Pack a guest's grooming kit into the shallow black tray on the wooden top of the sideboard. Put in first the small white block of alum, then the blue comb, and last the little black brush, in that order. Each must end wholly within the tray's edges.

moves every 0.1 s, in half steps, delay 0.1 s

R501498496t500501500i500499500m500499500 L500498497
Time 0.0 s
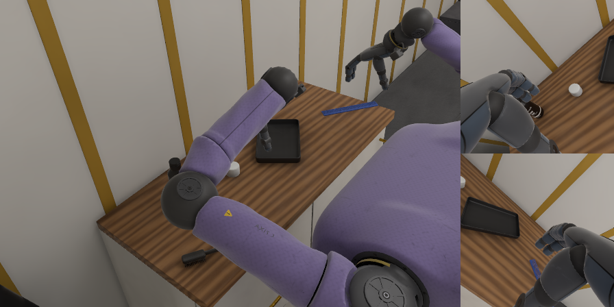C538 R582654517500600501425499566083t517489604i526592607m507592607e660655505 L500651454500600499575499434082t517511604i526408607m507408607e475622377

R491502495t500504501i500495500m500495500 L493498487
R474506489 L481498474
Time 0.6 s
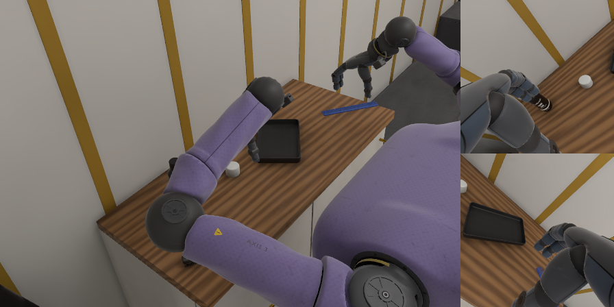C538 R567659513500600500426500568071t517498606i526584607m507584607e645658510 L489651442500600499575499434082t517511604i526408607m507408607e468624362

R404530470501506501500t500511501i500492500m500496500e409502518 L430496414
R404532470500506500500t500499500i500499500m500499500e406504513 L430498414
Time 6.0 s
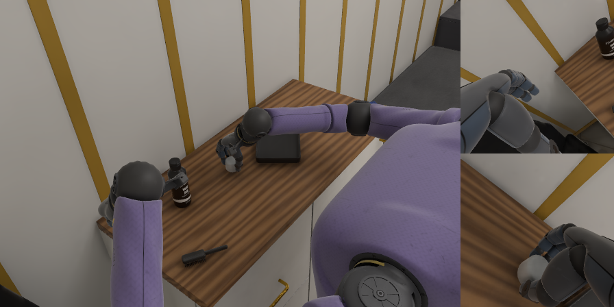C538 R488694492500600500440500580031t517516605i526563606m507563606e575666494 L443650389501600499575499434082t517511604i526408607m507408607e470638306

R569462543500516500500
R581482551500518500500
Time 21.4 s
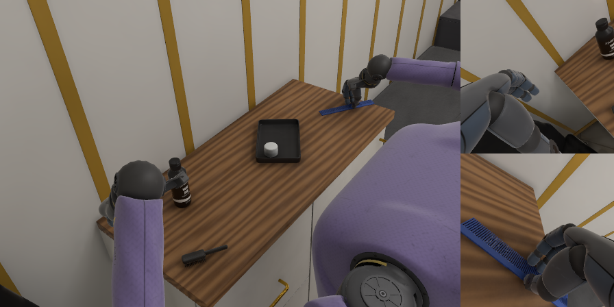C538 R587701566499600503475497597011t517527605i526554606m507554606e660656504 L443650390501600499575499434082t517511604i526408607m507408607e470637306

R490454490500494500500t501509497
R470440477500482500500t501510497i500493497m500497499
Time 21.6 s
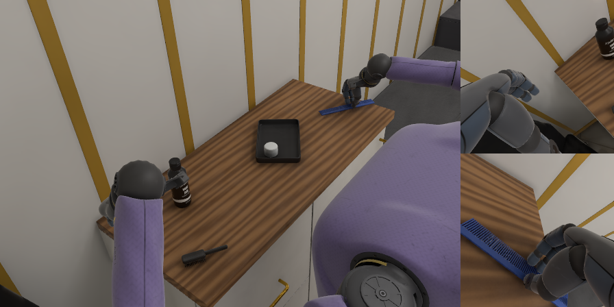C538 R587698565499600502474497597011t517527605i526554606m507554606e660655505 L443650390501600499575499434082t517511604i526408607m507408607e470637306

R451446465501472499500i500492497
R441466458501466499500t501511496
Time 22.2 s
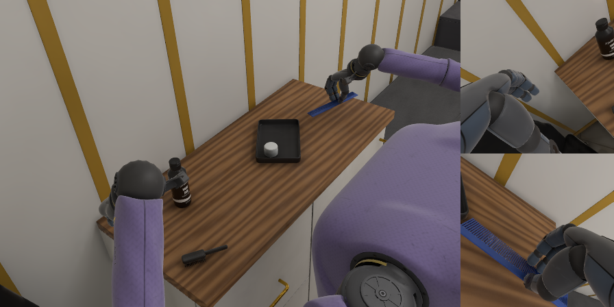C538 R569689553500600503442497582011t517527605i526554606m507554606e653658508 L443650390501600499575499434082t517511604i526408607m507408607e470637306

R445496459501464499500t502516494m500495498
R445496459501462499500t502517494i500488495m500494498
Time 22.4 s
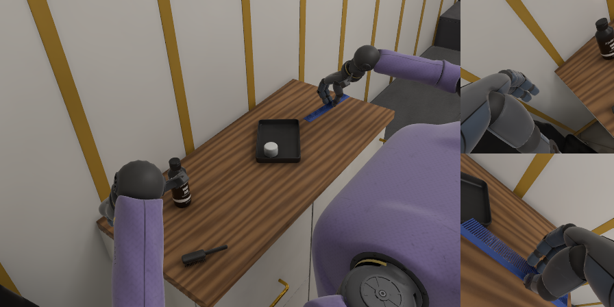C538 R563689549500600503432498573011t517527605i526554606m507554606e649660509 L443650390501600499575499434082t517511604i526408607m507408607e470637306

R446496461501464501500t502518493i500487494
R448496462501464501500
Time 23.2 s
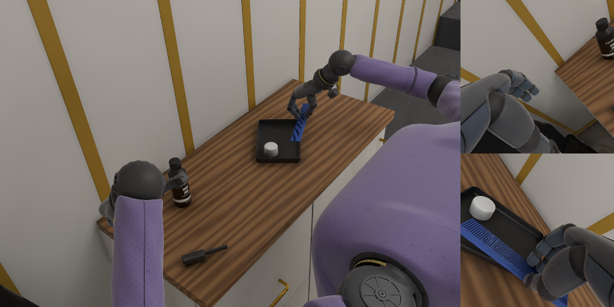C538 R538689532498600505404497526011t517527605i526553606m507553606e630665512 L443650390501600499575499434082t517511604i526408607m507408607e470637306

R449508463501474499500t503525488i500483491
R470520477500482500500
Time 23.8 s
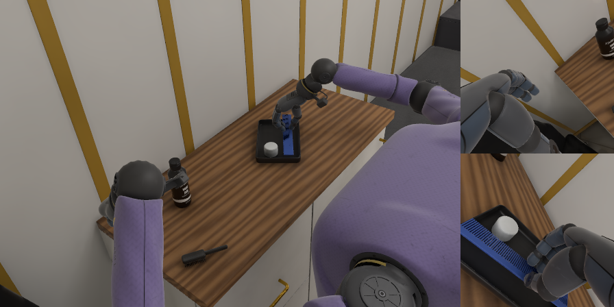C538 R529693526498600505400498509010t517527605i526553606m507553606e623667511 L443650390501600499575499434082t517511604i526408607m507408607e470637306

hold
R503500500501502501500
R503504503501506501500
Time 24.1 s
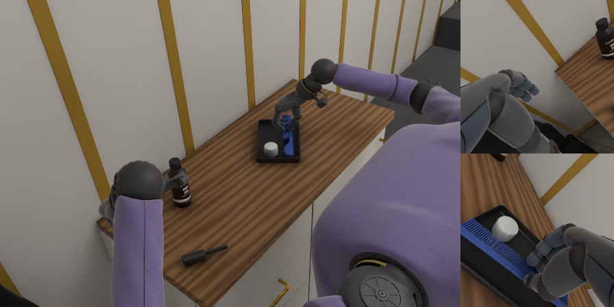C538 R529693526498600505400498509010t517527605i526553606m507553606e623668511 L443650390501600499575499434082t517511604i526408607m507408607e470637306

R503506503501508501500
R503506500
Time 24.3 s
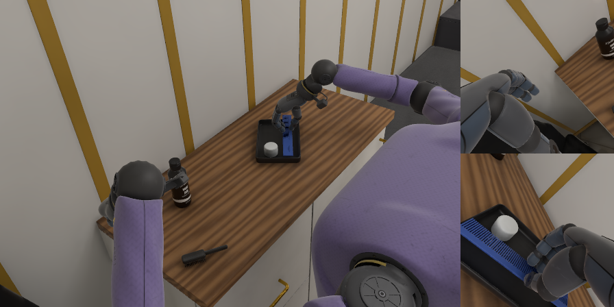C538 R529693526498600506401497511010t517527605i526553606m507553606e624668511 L443650390501600499575499434082t517511604i526408607m507408607e470637306

R503508497
R501508496
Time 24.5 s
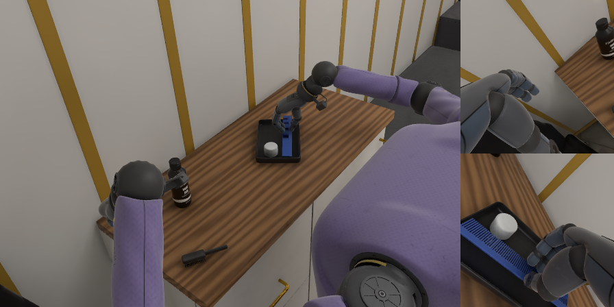C538 R529695526498600506401497513010t517527605i526553606m507553606e624668511 L443650390501600499575499434082t517511604i526408607m507408607e470637306

R501508496
R500506494
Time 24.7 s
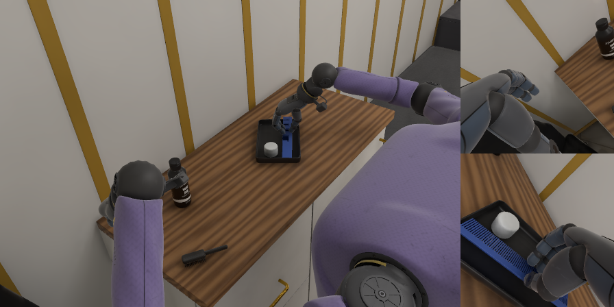C538 R529696526498600506401497513010t517527605i526553606m507553606e624669511 L443650390501600499575499434082t517511604i526408607m507408607e470637306

R501506496
R503506497497500500500
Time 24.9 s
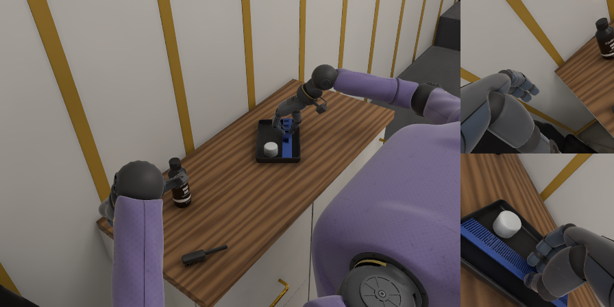C538 R529697526498600506401497513010t517527605i526553606m507553606e624669511 L443650390501600499575499434082t517511604i526408607m507408607e470637306

R503508500494500500500
R501508501493500502500
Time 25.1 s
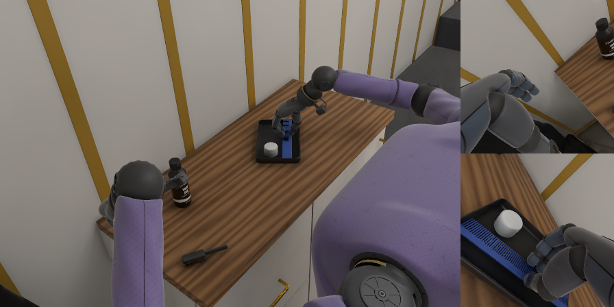C538 R529698526498600505401497513010t517527605i526553606m507553606e624670511 L443650390501600499575499434082t517511604i526408607m507408607e470637306

R501508501493500502500
R503508503
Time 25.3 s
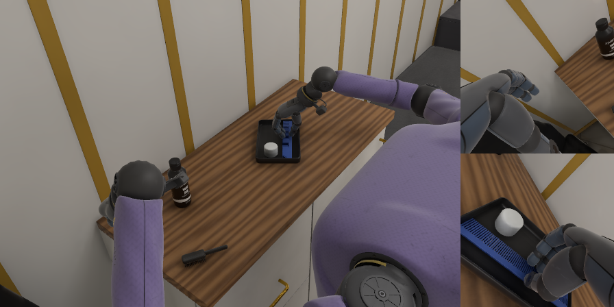C538 R529699526497600503401497513010t517527605i526553606m507553606e624670511 L443650390501600499575499434082t517511604i526408607m507408607e470637306

R501508501497500500500
R503508500
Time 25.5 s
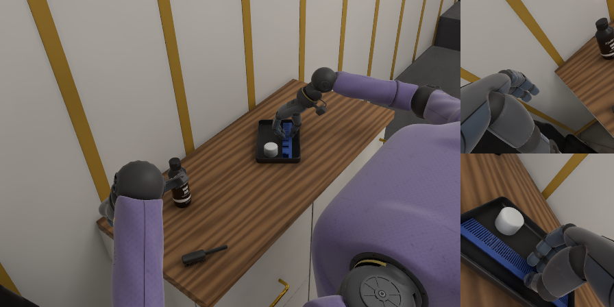C538 R529700526497600501401497513010t517527605i526553606m507553606e624671510 L443650390501600499575499434082t517511604i526408607m507408607e470637306

R501508499
R501498499
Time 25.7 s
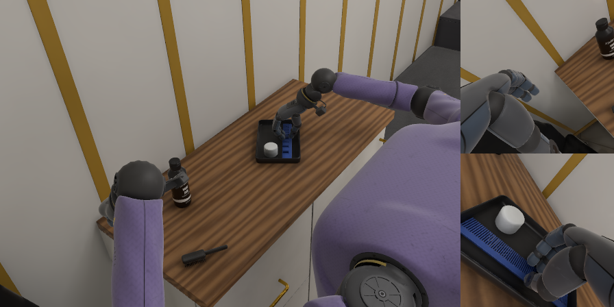C538 R529701526497600500401497513010t517527605i526553606m507554606e624671510 L443650390501600499575499434082t517511604i526408607m507408607e470637306

hold
hold
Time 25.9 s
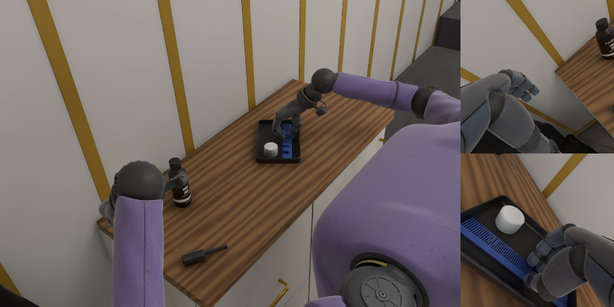C538 R529701526497600500401497513010t517527605i526553606m507554606e624671510 L443650390501600499575499434082t517511604i526408607m507408607e470637306

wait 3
Rt503526488i500482491
R503498500t502516494i500489495m500495498
Rt500502499i500499499m500501500
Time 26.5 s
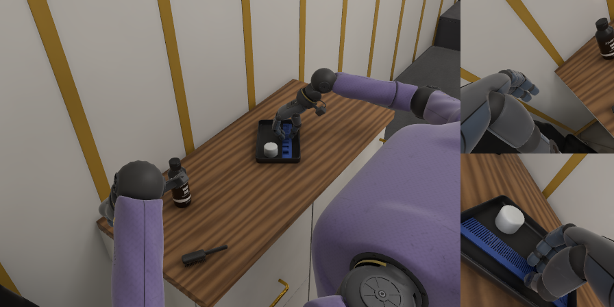C538 R529701526497600500401497513011t517527605i526554606m507554606e624671510 L443650390501600499575499434082t517511604i526408607m507408607e470637306

Rt500495501i500504501m500504501
Rt499494501i500505501m500505501
Rt499493501m500505501
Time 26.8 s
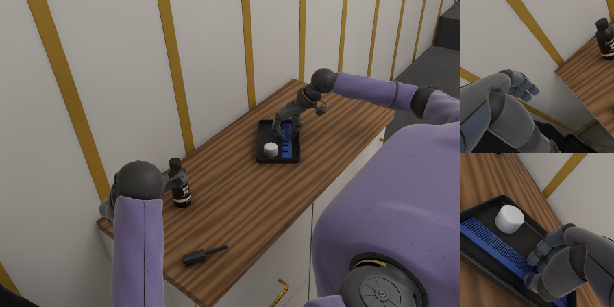C538 R529700526497600500401497513015t517526605i526556606m507556606e624671510 L443650390501600499575499434082t517511604i526408607m507408607e470637306

Rt499494501i500502500
Rm500501500
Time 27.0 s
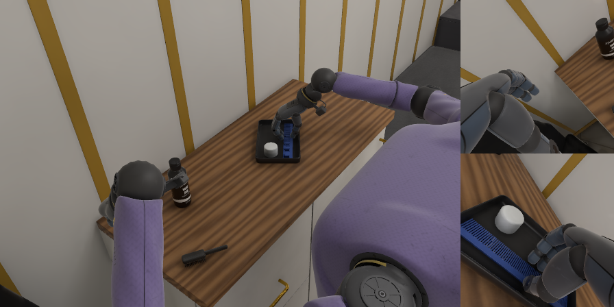C538 R529700526497600500401497513020t516522605i526558607m507558607e624671510 L443650390501600499575499434082t517511604i526408607m507408607e470637306

Rt500497501
Rm500499500
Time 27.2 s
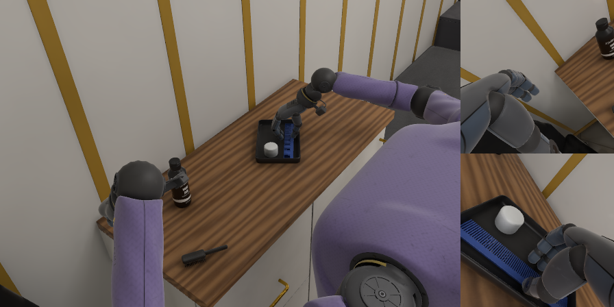C538 R529700526497600501401497513021t516521606i526558606m507558606e624671510 L443650390501600499575499434082t517511604i526408607m507408607e470637306

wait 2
R499480499t501488500i500509500m500509500
R493460493499500501500t501479499i500516500m500516500
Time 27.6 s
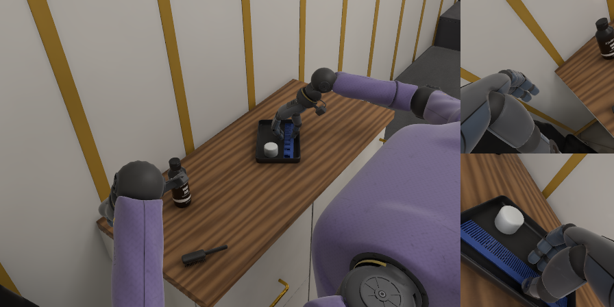C538 R529699526497600500401497513025t517519606i526559607m507559607e624670511 L443650390501600499575499434082t517511604i526408607m507408607e470637306

R478446471496506502500t500484499
R463446443494514500500t500493499
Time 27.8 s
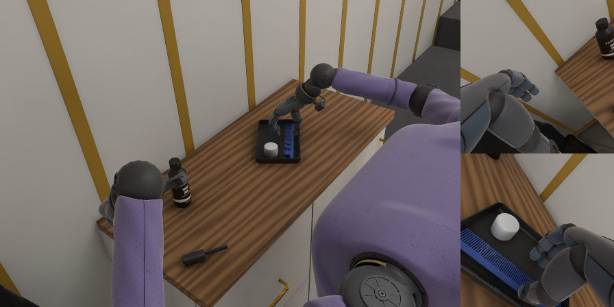C538 R526694524497600499401497514049t517506606i526571607m507571607e622669511 L443650390501600499575499434082t517511604i526408607m507408607e470637306

R452462422492520500500
R449480411489522500500t500502500
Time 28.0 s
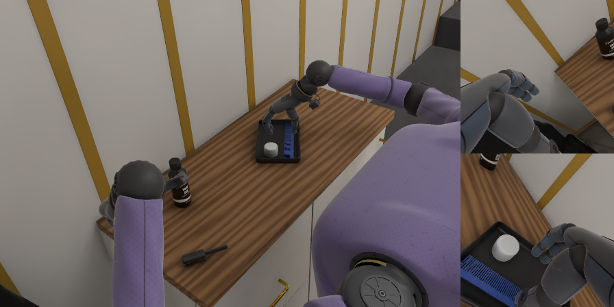C538 R521690516497600496402497522053t517505605i526574606m507574606e616669511 L443650390501600499575499434082t517511604i526408607m507408607e470637306

R449492405487524502500
R450498404487526502500
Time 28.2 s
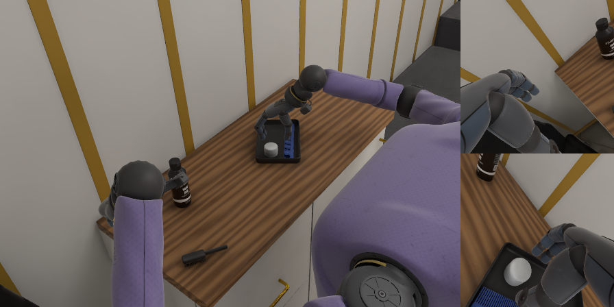C538 R515689506496600492405498530052t517506605i526574606m507574606e610670509 L443650390501600499575499434082t517511604i526408607m507408607e470637306

R452500402486528503500
R450498404487530505500
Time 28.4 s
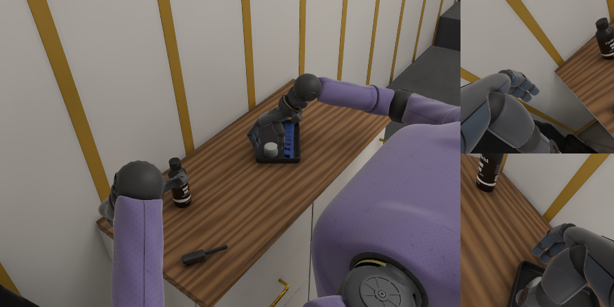C538 R510689495493599488408499540052t517506605i526574606m507574606e603672507 L443650390501600499575499434082t517511604i526408607m507408607e470637306

R450498404487530505500e428512471
R452498405486530506500
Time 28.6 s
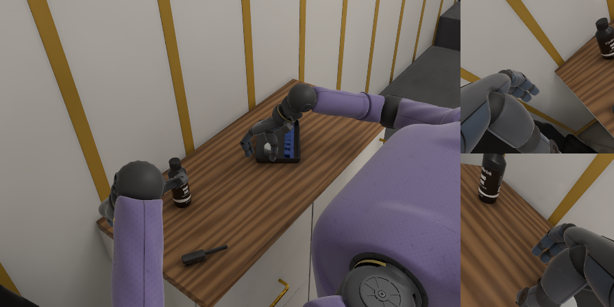C538 R505689488491598485412499547052t517506605i526574606m507574606e599673506 L443650390501600499575499434082t517511604i526408607m507408607e470637306

R452498405487530507500
R452498405487532507500
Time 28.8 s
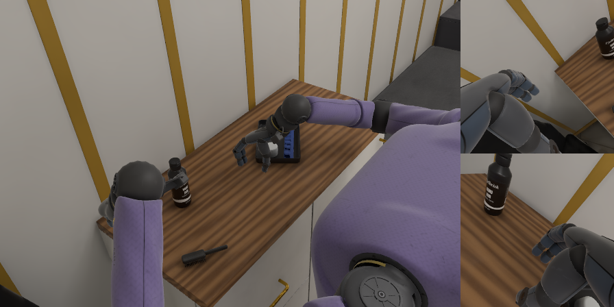C538 R498689475486597481419500559052t517506605i526574606m507574606e588675500 L443650389501600499575499434082t517511604i526408607m507408607e470638306

R450498404486532509500
R452500402486530509500
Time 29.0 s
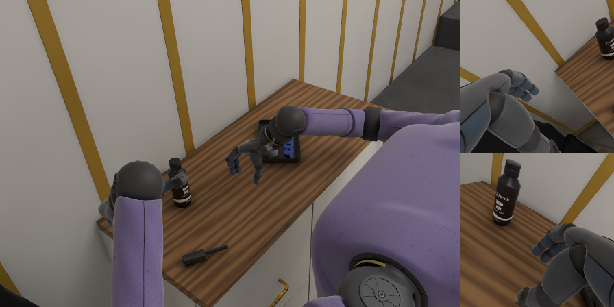C538 R492689464480595478427501568052t517506605i526574606m507574606e579677493 L443650389501600499575499434082t517511604i526408607m507408607e470638306

R453500404489530509500e430508431
R453500404490530510500e433502426
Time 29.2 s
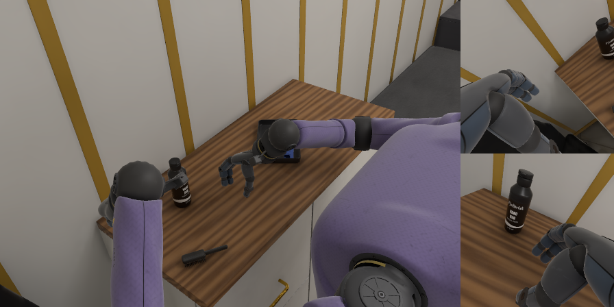C538 R487689454475594476435502576052t517506605i526574606m507574606e572678486 L443650389501600499575499434082t517511604i526408607m507408607e470638306

R452498405492528512500e437488427
R453498404490526510500e439466434
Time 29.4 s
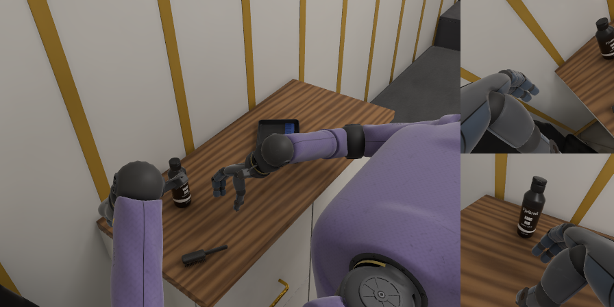C538 R481690443469592476443502582052t517506605i526574606m507574606e565677478 L443650389501600499575499434082t517511604i526408607m507408607e470637306

R453498404492526512500e439448437
R453500407493526510500e441442431
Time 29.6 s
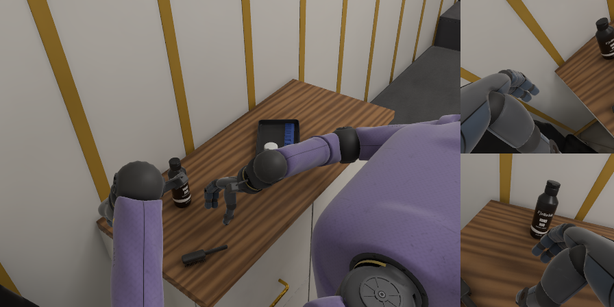C538 R475690433463590476451503587052t517506605i526574606m507574606e558671471 L443650389501600499575499434082t517511604i526408607m507408607e470637306

R456498415495522509500e451446426
R465498426495516509500e461450430
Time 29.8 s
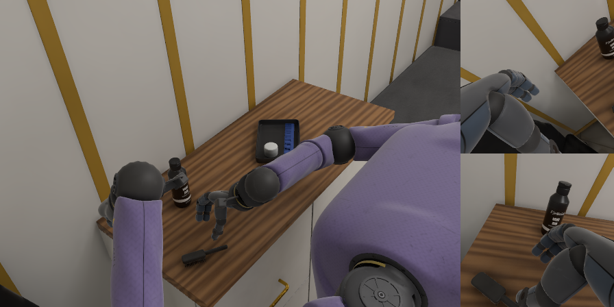C538 R470690423458588478459503591052t517506605i526574606m507574606e552665463 L443650389501600499575499434082t517511604i526408607m507408607e470637306

R477504448496512507500e476462450
R488510472e485476469
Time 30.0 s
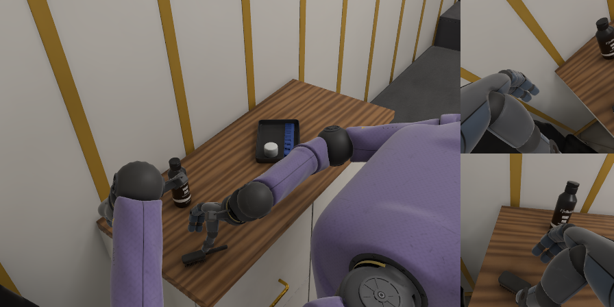C538 R467690417455587479463503593052t517506605i526574606m507574606e549661457 L443650389501600499575499434082t517511604i526408607m507408607e470637306

R494508489e494490486
hold
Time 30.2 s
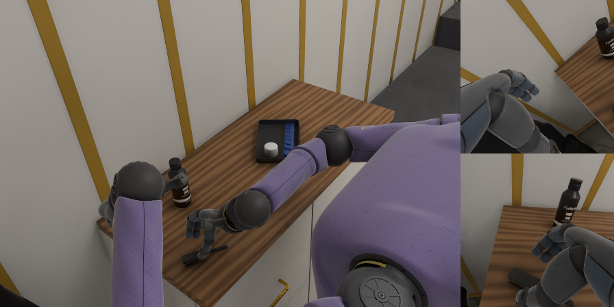C538 R466692416454586479464504593052t517506605i526574606m507574606e549659455 L443650389501600499575499434082t517511604i526408607m507408607e470637306

R506498500500500500500
R506498500
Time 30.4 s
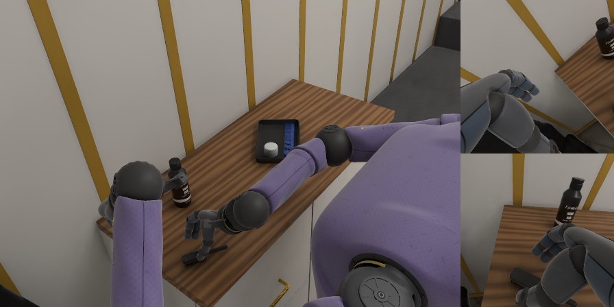C538 R466692416454586479464504593052t517506605i526574606m507574606e549659455 L443650389501600499575499434082t517511604i526408607m507408607e470637306

R503500500t500506500i500495500m500495500
R500508500500502500500
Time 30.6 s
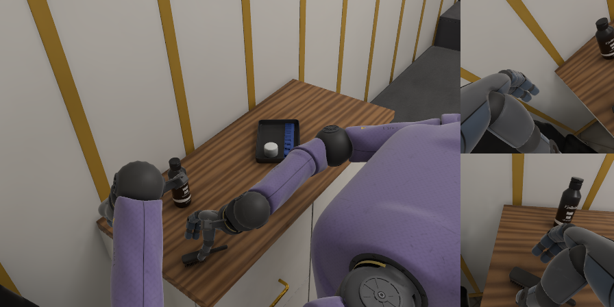C538 R466692416454587479464504593052t517506605i526574606m507574606e549660455 L443650389501600499575499434082t517511604i526408607m507408607e470637306

R500518500500504500500i500495500m500495500
R500528500501504501500t500505500i500495500m500495500
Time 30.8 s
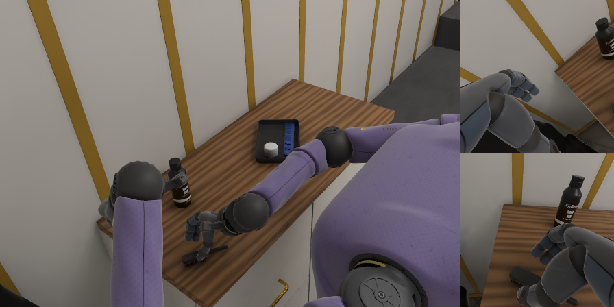C538 R466693416454587479465504593044t517511605i526570607m507570607e549660455 L443650389501600499575499434082t517511604i526408607m507408607e470637306

R501532499501504501500t500504500i500495500m500495500
R503526500t500504500i500495500m500495500
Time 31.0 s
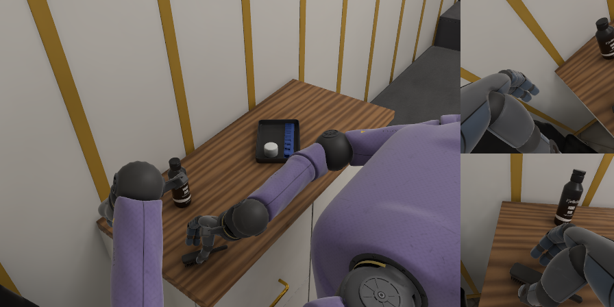C538 R465698415454587481466503594038t517513605i526567607m507567607e549663453 L443650389501600499575499434082t517511604i526408607m507408607e470637306

R503516500t500504500i500495500m500495500
R501508501i500495500m500495500
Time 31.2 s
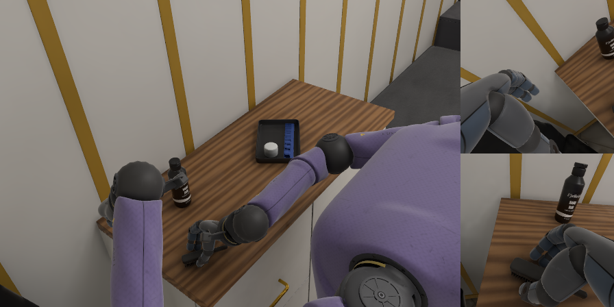C538 R465700415454587481467503594033t517515605i526564607m507564607e549664453 L443650389501600499575499434082t517511604i526408607m507408607e470637306

Rt500504500i500495500m500495500
Rt500504500i500495500m500495500
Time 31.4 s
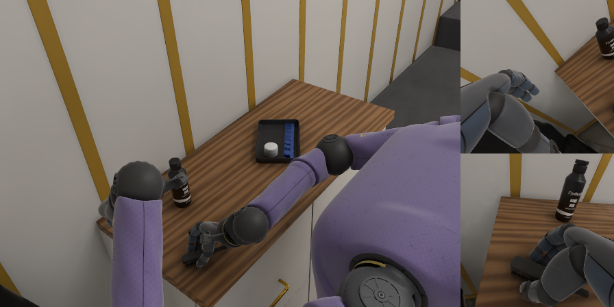C538 R465701416454586481467503594028t517517605i526561607m507561607e549664453 L443650389501600499575499434082t517511604i526408607m507408607e470637306

Rt500504500i500495500m500495500
Rt500504500i500495500m500495500
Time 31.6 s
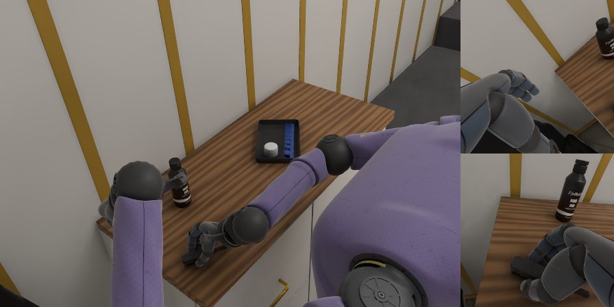C538 R465701415454587481467503594024t517519605i526559607m507559607e549664453 L443650389501600499575499434082t517511604i526408607m507408607e470637306

Rt500504500i500495500m500495500
Rt500499500i500495500m500495500
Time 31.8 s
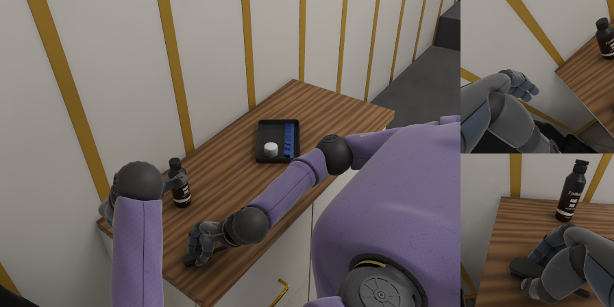C538 R465701415454587481467503594019t517520606i526556607m507556607e549664453 L443650389501600499575499434082t517511604i526408607m507408607e470637306

Rt500506499i500496499m500498499
Rt501519495i500489495m500495498
Rt503531488i500483491m500491496
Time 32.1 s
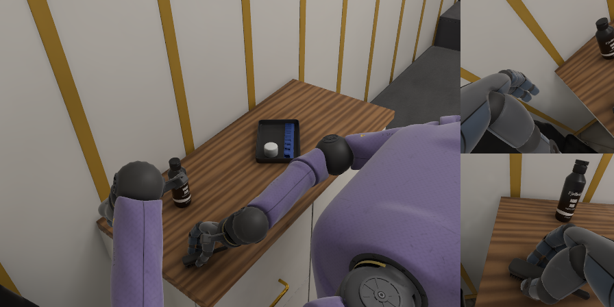C538 R465701415454587481467503594019t517520606i526554607m507554607e549664453 L443650389501600499575499434082t517511604i526408607m507408607e470637306

Ri500482491m500491496
Rt502522493i500486493m500493497
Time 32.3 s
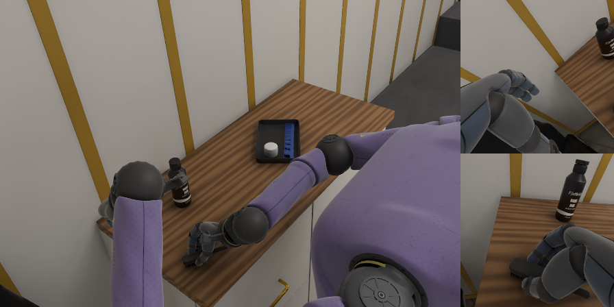C538 R465701415454587481467503594016t517523605i526554607m507554607e549664453 L443650389501600499575499434082t517511604i526408607m507408607e470637306

R504496501t502521493
R506498503
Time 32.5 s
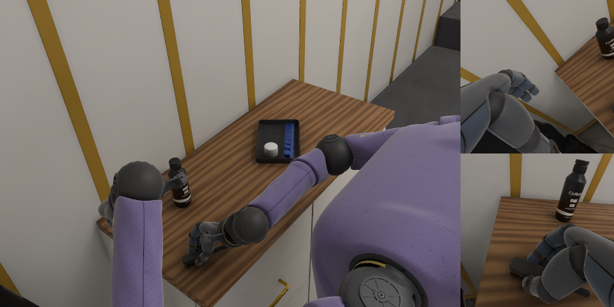C538 R465701415454587481467503594016t517523605i526555607m507555607e549664453 L443650389501600499575499434082t517511604i526408607m507408607e470637306

hold
hold
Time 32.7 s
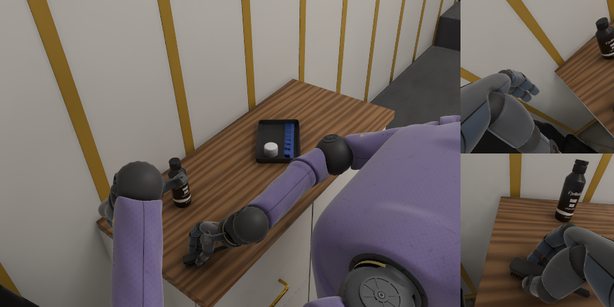C538 R465701416454586481467503594016t517523605i526555606m507555606e549664453 L443650389501600499575499434082t517511604i526408607m507408607e470637306

hold
R504478501
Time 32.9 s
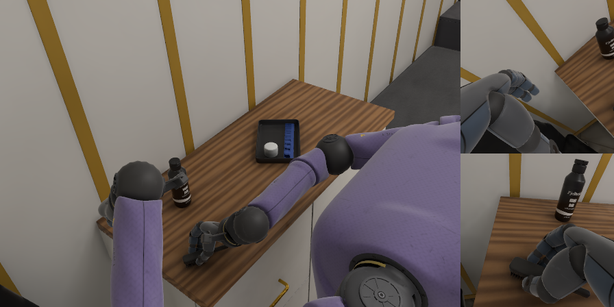C538 R465701416454587481467503594016t517523605i526555606m507555606e549664453 L443650389501600499575499434082t517511604i526408607m507408607e470637306

R507458507
R516444529500492500500e504460545
